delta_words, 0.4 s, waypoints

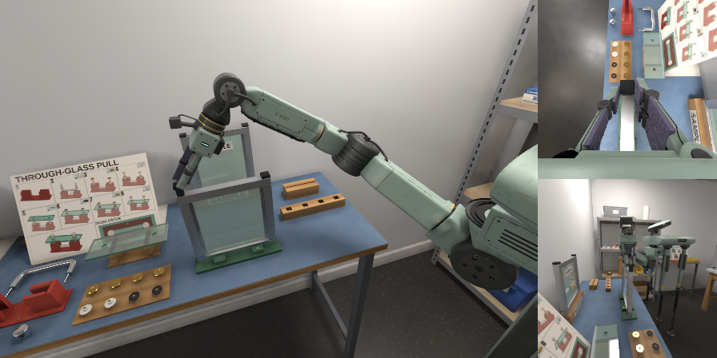R -240 309 534, -58 80 -17, -27 0 96, 23. Base. Camera 616, -4 52 85, 100 8 0

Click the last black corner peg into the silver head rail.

R down 10 tipaway 0 close 23 B500500500
